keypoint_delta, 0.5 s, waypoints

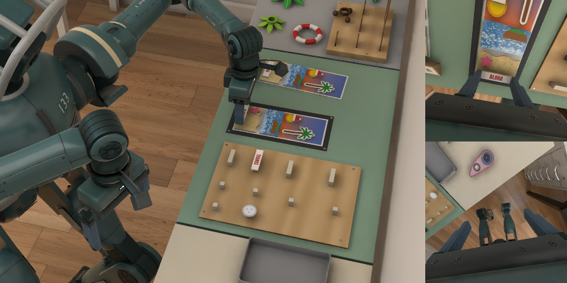R -172 975 708, 0 100 0, -60 0 -80, 110. L 54 1210 1196, -1 100 0, -26 -1 -97, 59. Base. Camera 1234, -1 74 67, 100 2 0

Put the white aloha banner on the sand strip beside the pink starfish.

R500500500 L499509502503500505501499496 B500500500
